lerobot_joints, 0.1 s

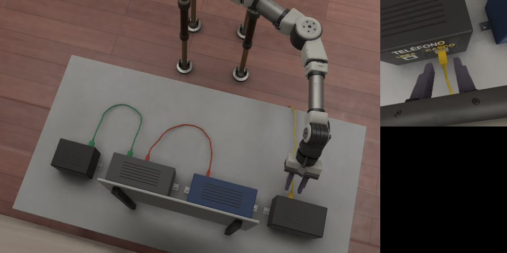R joints -66 91 87 63 83 54 11, 918 347 71, 63 -8 -77, -11 -99 2, 33. Torso joints 540. Base. Camera 1203 46 1509, -30 -5 -95, -15 99 -1
{"j1.pos": -65.6, "j2.pos": 90.5, "j3.pos": 86.9, "j4.pos": 62.8, "j5.pos": 82.9, "j6.pos": 54.4, "j7.pos": 11.0, "grip.pos": 30, "t1.pos": 540.4, "forward.pos": 0.0, "left.pos": 0.0, "turn_left.pos": 0.0}

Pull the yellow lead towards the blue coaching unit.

{"j1.pos": -74.2, "j2.pos": 94.0, "j3.pos": 87.4, "j4.pos": 75.8, "j5.pos": 84.4, "j6.pos": 55.0, "j7.pos": 1.7, "grip.pos": 36, "t1.pos": 540.3, "forward.pos": 0.0, "left.pos": 0.0, "turn_left.pos": 0.0}
